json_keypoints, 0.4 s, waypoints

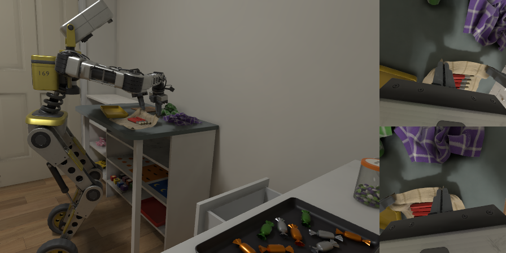R 498 -53 866, 10 22 -97, 46 -87 -16, 2. L 429 91 869, 24 -13 -96, 39 -89 22, 2. Base. Camera 191 -1490 1142, 32 92 -23, 95 -31 7
{"right": {"points": [486.5, -80.3, 982.2, 493.4, -43.7, 867.5, 503.5, -63.0, 864.1]}, "left": {"points": [400.5, 105.7, 984.6, 433.6, 80.6, 871.5, 424.8, 100.6, 866.7]}, "base": [0.0, 0.0, 0.000]}

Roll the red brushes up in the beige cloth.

{"right": {"points": [452.9, -93.1, 994.5, 470.0, -52.6, 882.4, 479.4, -70.0, 879.3]}, "left": {"points": [365.3, 88.3, 997.2, 408.8, 66.3, 886.8, 399.1, 89.5, 881.4]}, "base": [0.0, -0.1, -0.001]}
